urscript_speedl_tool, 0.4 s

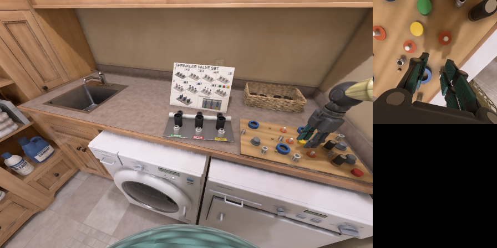R 548 454 419, -1 100 0, 2 0 -100, 36. Base. Camera 558, 0 65 76, 100 0 0

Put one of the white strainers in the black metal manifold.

speedl(in_tool([0.001, 0.000, 0.037, 0.00, 0.00, 0.00]), a=5)
rq_move(173)
set_base([0.000, 0.000, 0.000])
